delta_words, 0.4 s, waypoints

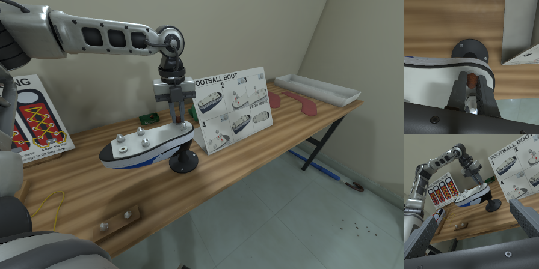R 280 90 73, -75 16 64, 65 36 67, 110. L -78 241 390, 0 100 0, 96 0 28, 16. Base. Camera 429, 0 62 78, 100 0 0

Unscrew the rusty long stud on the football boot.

R right 0 L left 1 away 1 ccw 49 close 16 B500500500
